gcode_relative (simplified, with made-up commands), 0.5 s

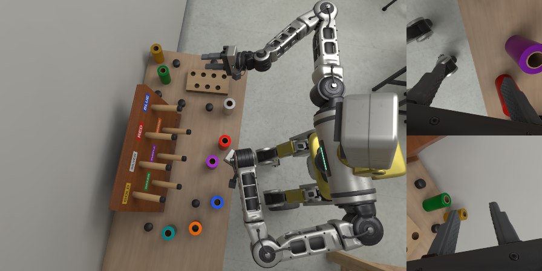R 437 -424 295, 92 -26 -30, 23 -27 93, 42. L 367 -33 149, 0 1 -100, 73 -68 -1, 78. Base. Camera 512 80 1228, -3 -23 -97, -99 13 0

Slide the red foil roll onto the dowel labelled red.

T2 G91 G1 X21.6 Y-100.8 Z-10.6
